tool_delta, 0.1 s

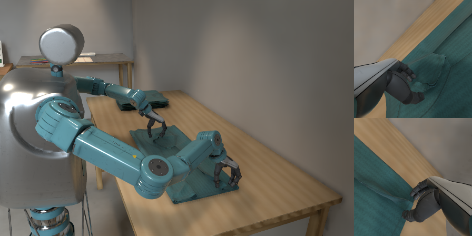R 200 620 935, -7 100 -3, 92 7 37, 44, tips 15 17 125, 21 76 125, 4 76 125. L -91 612 1353, -6 100 -3, -92 -7 -38, 44, tips 15 -17 124, 21 -76 126, 4 -76 126. Base. Camera 649, 1 36 93, 100 -3 0

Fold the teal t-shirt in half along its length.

R499494500500500500501t500500500i500500500m500501500 L500508500500500500501t500500500m500500500
